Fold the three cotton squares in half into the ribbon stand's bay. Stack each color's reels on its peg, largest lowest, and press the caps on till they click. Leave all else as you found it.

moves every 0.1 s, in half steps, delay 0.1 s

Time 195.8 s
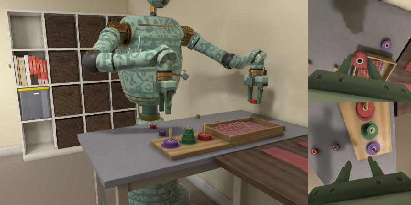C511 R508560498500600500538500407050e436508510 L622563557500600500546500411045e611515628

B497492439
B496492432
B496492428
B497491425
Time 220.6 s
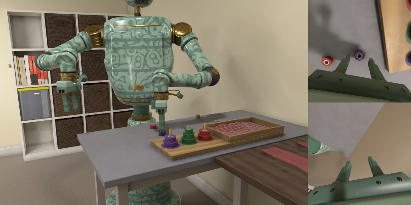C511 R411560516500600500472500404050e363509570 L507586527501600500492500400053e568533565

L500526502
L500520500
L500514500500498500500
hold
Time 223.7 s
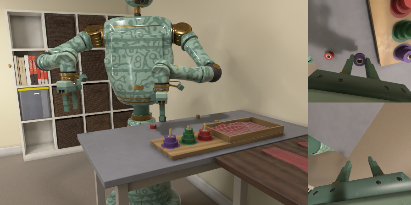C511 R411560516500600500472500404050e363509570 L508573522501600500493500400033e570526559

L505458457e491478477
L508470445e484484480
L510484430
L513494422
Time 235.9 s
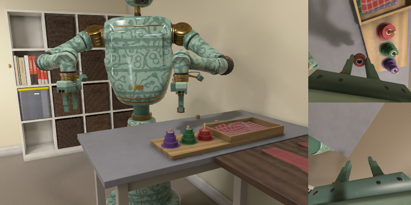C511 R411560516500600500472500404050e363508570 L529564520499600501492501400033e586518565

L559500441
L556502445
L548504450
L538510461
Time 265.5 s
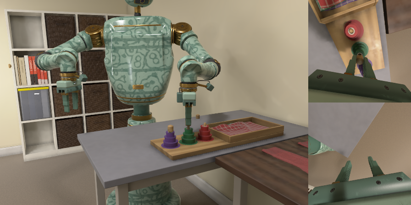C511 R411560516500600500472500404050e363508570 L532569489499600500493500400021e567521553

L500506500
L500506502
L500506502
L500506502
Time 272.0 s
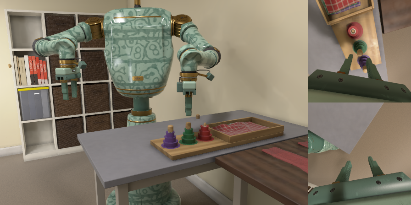C511 R411544516500600500472500404050e363487570 L532557489500600500493500400041e566503554

R500462502e502452502 L500462502e494456503
R500468502e502456504 L500470502e494458503
R500484500e502470502 L500484502e494470503
Re502488500
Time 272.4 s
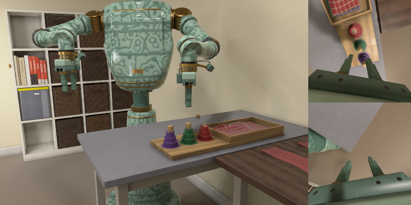C511 R411537516500600500472500404050e363478570 L532549489500600500493500400041e565494555

hold
hold
hold
L500498502
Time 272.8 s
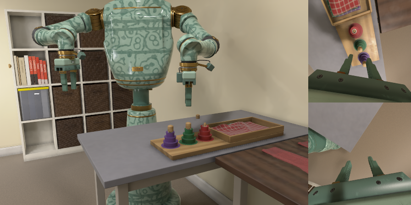C511 R411538515500600501472501404050e363478570 L532550489500600500493500400041e565494555

R500498502 L505500511
L513504525
L523508546
L532510563
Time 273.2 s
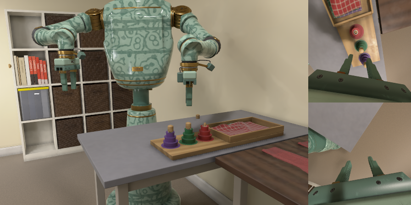C511 R411537516500600500472500404050e363478570 L533550492500600500493500400041e568495557

L537512572
L539512574500500498500
L539514576
L537516576502498500500
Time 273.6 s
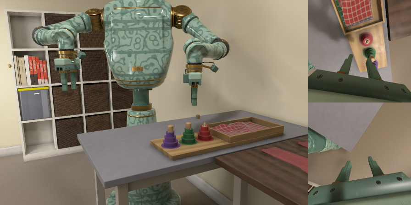C511 R411537516500600500472500404050e363478570 L541553507500600499493499400041e582498568

L533518579
L531518579502496500500
L529520579500494500500
L527524579500492500500
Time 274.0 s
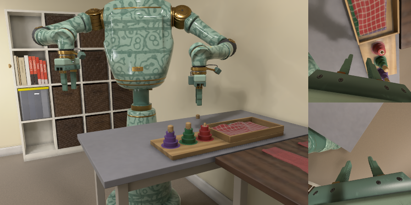C511 R411537516500600500472500404050e363478570 L548557524500600500495500400041e594497581

L525524580502492500500
L525522580502492500500
L525522580500494500500
L523524580500494500500
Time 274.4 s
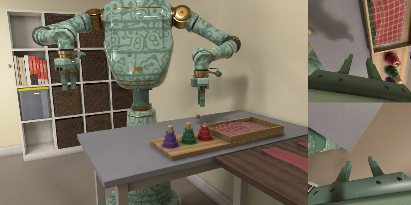C511 R411537516500600500472500404050e363478570 L555564545500600500502500400041e605490597

L523524580502492500500
L525524578502492500500
L523524578500494500500
L519522576500494500500
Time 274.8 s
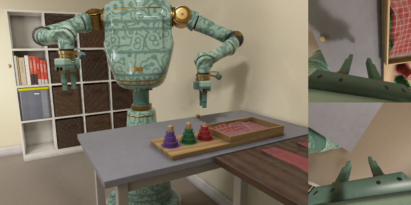C511 R411537516500600500472500404050e363478570 L560569562500600500507500400041e611483606

L512522571500494500500
L504520564500494500500
L497520561500494500500
L493520557500494500500
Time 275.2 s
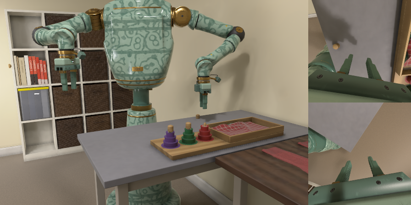C511 R411537516500600500472500404050e363478570 L562574576500600500512500401041e612479610

L491520557500494500500
L488518556500494500500
L490518556500496500500
L492518551500496500500
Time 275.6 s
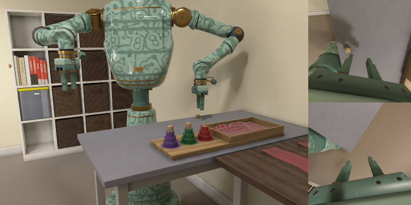C511 R411537516500600500472500404050e363478570 L560579590500600500517500401041e612480614

L494512537
L497508525502498500500
hold
L500500502
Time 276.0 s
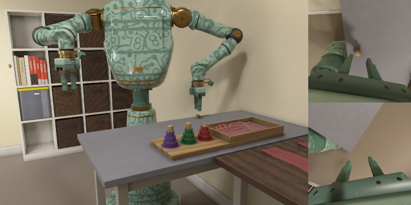C511 R411537516500600500472500404050e363478570 L559581598500600501519501402041e612481616

hold
hold
L500508502
L500518504498500500500
L500526504
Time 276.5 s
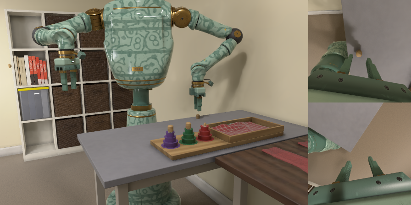C511 R411537516500600500472500404050e363478570 L559582598500600501519501402041e612481617

L500532504
L500532502
L500528500
L500522500
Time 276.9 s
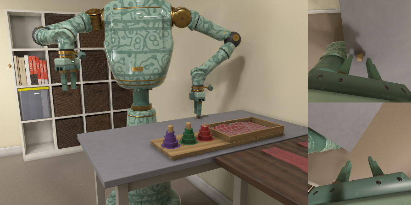C511 R411537516500600500472500404050e363478570 L559589598500600500519500402041e610486618

L500514502
L500506502
L500502500
hold
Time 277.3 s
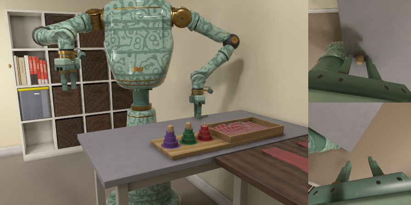C511 R411537516500600500472500404050e363478570 L559592598500600500519500402041e609488619

hold
L500498500500500498460
hold
L500500500
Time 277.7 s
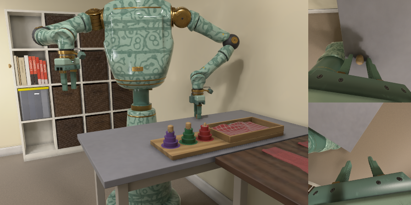C511 R411537516500600500472500404050e363478570 L559592598500600500518500402039e609489619

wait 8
L502502500
hold
hold
L502494500
L502484498
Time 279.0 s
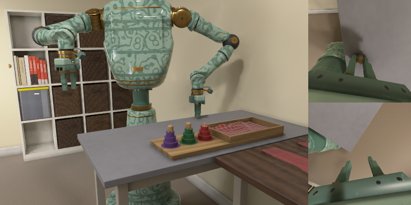C511 R411537516500600500472500404050e363478570 L559592598501600500519500402021e609488619

L499472494500500502500
L499464488
L501460472502502500500
L499460454502504500500
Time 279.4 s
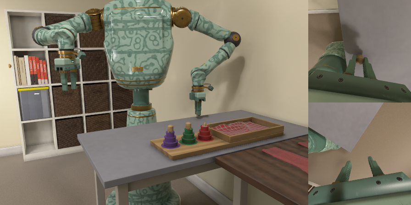C511 R411537516500600500472500404050e363478570 L559587597500600500519500402021e610485617

L499464442500506500500
L498466436500506500500
L500466432500506500500
L498466430500506500500
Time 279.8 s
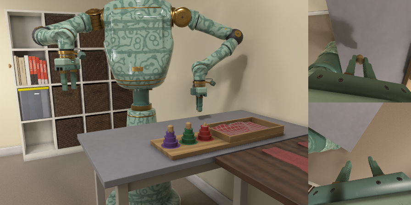C511 R411537516500600500472500404050e363478570 L559577582500600500514500401021e611482611

L498470428500506500500
L495474426500506500500
L490478419500506500500
L490484415500506500500
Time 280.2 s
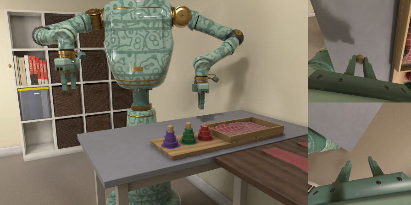C511 R411537516500600500472500404050e363478570 L558571566500600501509501400021e609486605

L490488413498508500500
L487488411498508500500
L487488411500506500500
L487488411500506500500
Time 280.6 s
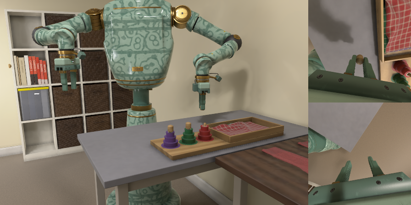C511 R411537516500600500472500404050e363478570 L555568546500600501503501400021e602494594

L487488411498508500500
L485488411498508500500e455528447
L486490413500508500500
L488490415500506500500
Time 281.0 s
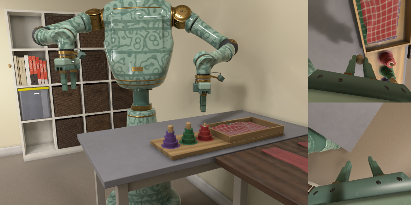C511 R411537516500600500472500404050e363478570 L553566528500600500498500400021e595498585

L491494423498506500500
L492500434
L494506446
L497510456500500498500
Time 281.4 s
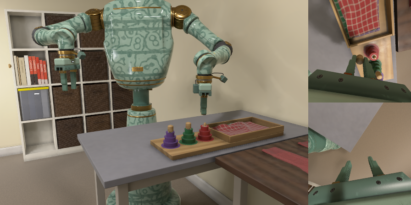C511 R411537516500600500472500404050e363478570 L550565510499600501493501400021e585500573

L497514460
L498514466
L499508474498500500500
L500504484
